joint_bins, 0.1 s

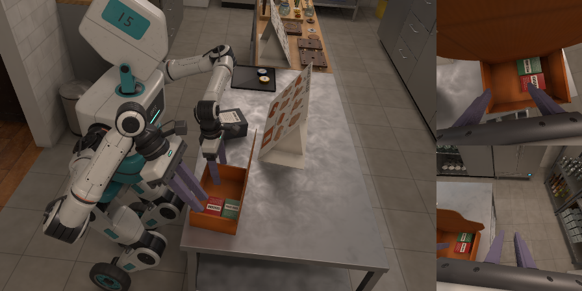R joints 117 69 -59 101 -89 113 31, 442 -400 355, 59 0 -81, -1 -100 0, 26. L joints 115 3 -95 93 -77 85 92, 415 -62 117, 21 0 -98, 5 -100 1, 94. Torso joints 214. Base. Camera 595 -920 1023, -16 73 -67, 96 26 5

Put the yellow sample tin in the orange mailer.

128 128 128 128 128 128 128 51 129 146 127 144 126 128 126 187 128 128 128 128
